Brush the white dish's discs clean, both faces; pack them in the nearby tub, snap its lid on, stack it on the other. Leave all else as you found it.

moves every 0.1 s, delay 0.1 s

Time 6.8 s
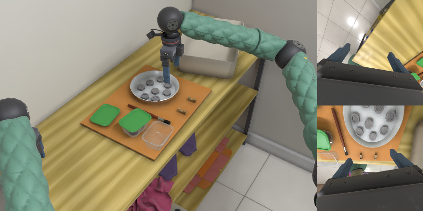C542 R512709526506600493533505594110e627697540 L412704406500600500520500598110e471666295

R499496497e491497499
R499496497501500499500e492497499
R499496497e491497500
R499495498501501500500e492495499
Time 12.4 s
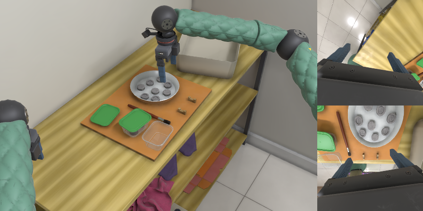C542 R508706524507600497535501594110e626684537 L411705405500600500519500598110e456669287

R468498476500495500500 L490498459500495500500 B500500475
R469498476500495500500 L490499459500495500500 B500500474
R469498476500495500500 L491499459500495500500 B500500474
R469498476500495501500e461496492 L491498459500495500500e502505474 B500500475
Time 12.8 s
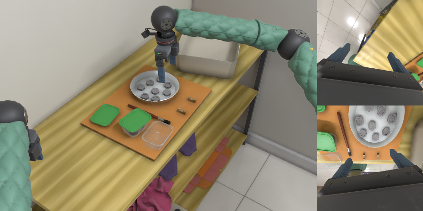C542 R508706524508600496535501594110e626683535 L411705404500600500519500598110e453671286

R468498475500495501500 L490499458500495500500e502504474 B500500475
R469498476500495500500 L490498459500495500500e502505475 B500500475
R468499476500495500500 L490498459500495500500e502506475 B500500474
R469499477500495500500 L491499460500495500500e502506476 B500500475
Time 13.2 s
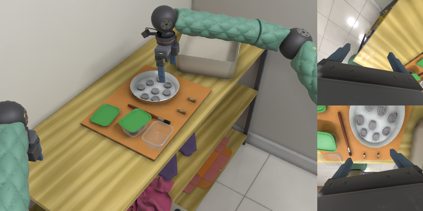C542 R508706523508600496535501594110e627681533 L411704404500600500519500598110e450672285

R470498477500495500500 L491498462500495500500e503506475 B500500476
R471498477500495500500 L491498462500495500500e503506476 B500500476
R472498478501495501500 L492498463500495500500e503505477 B500500477
R473498480501496501500 L492498465499495500500 B500500478
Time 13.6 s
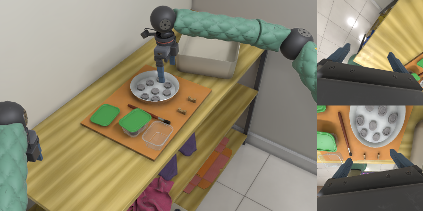C542 R508706523508600496535501594110e627679530 L411705404500600500519500598110e448673284

R474499480500496500500 L493499466499496500500 B500500478
R476500482499496500500 L493499468500496500500 B500500479
R476499482500496500500 L493498468500496500500 B500500480
R477498483500496501500 L494498470500496500500 B500500481
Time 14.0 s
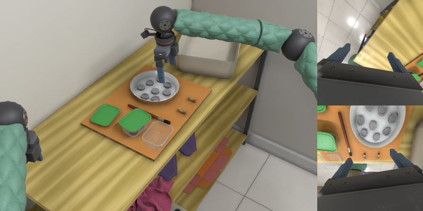C542 R507706523508600496535501594110e627679527 L411705403500600500518500598110e446676284

R479498483500496501500 L495498473500496500500 B500500482
R480499485500496500500e473500492 L495498474500496500500 B500500483
R482499486500497500500e474499492 L495498476500497500500 B500500484
R483499487500497500500e475500493 L495498477500498500500e503502488 B500500485
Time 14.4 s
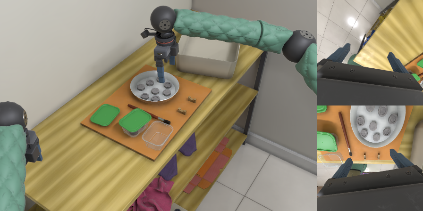C542 R507706523508600496534501594110e627678525 L411705403500600500518500598110e444678284

R484499488500497500500 L496498478500497500500 B500500486
R486498489500498501500 L497496481 B500500488
R488499490500498501500 L497499483499498500500 B500500489
R490499492500498500500 L498498486499498500500 B500500491
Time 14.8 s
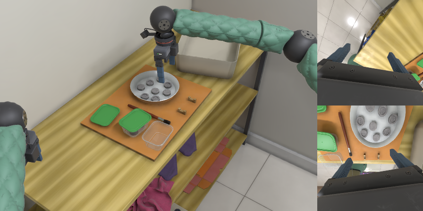C542 R507706523507600496535501594110e628678523 L411705403500600500519500598110e444679284

R491499493500498500500 L498498487500498500500 B500500492
R492499494 L498498489 B500500493
R495498495500499500500 L499498492500499500500 B500500494
R497498496 L500498494 B500500496
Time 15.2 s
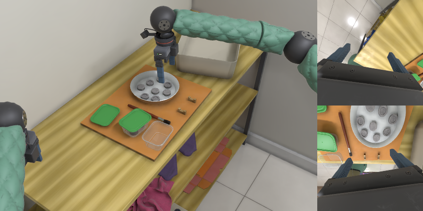C542 R507706523507600496535501594110e628678522 L411705403500600500519500598110e443680284

R499499498 L501498496 B500500498
R499499498 L501498497
hold
hold
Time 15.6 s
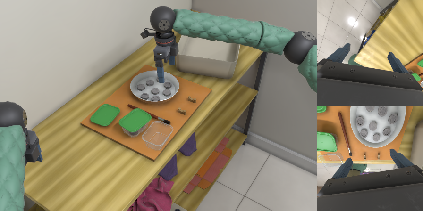C542 R507706523508600496535501594110e627678522 L411705403500600500519500598110e443680284

hold
R493502493500502499460e484495494
R482506486499505498460e473488489
R470509478499508497460e459492484
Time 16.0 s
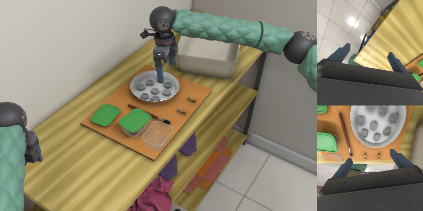C542 R505707521509600496537501593109e623675520 L411705403500600500519500598110e443680284

R464513474499510496460e453504482
R463520472498509496460e450512481
R467525475498508497466
R476533482499507498500
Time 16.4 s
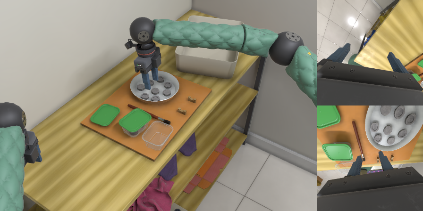C542 R489714510514599492548501587028e607677514 L410705403500600500519500598110e443680284

R485537488500505499500
R494534494e484521495
R498526497500500500500e489516496
R500513499500500500500
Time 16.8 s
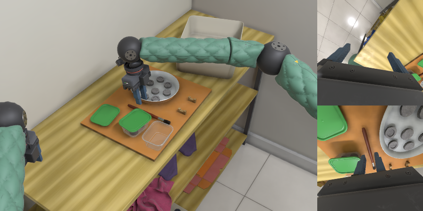C542 R483729506515598491554500584025e602684512 L411705403500600500519500598110e443680284

hold
R502498500
hold
hold
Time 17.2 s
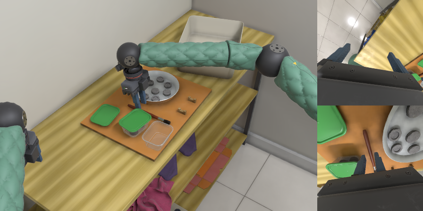C542 R483732506515598491553500585025e602684512 L411705403500600500519500598110e443680284

hold
hold
R503499501
hold
hold
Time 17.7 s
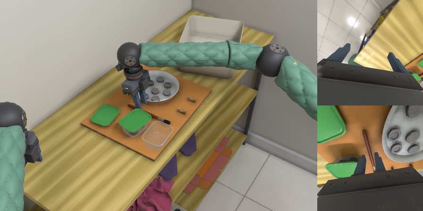C542 R483732506515598491554500584025e602684513 L411705403500600500519500598110e443680284

hold
R501505500
R501513500
R501517500
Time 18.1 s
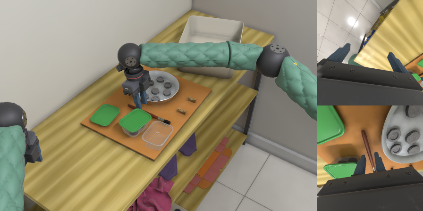C542 R483735506515598491553500585025e602686513 L411705403500600500519500598110e443680284

R501516499
R501510499
R502503500500500500475
R502499500
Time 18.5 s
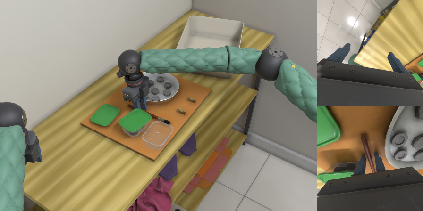C542 R483740506515598490553500584024e602689513 L411705403500600500519500598110e443680284

hold
hold
R501497500 L502499501500501500460
R501486500e492496495 L507500510500503500460
R502473501499502501500e495491496 L513501521500507500460
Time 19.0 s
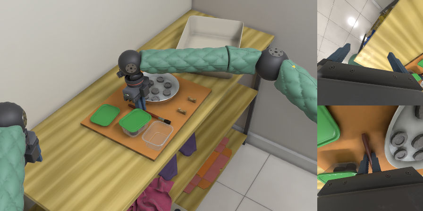C542 R483739506516598490553500584011e602688513 L411705403500600500520500598110e443680285

R504459508497506504500e501487499 L520501534500512500460
R507453516495510508500e509488504 L525502542500515500460
R508450522494513511500 L528504546500516501477
R509450525493516512500 L528504547500516501500
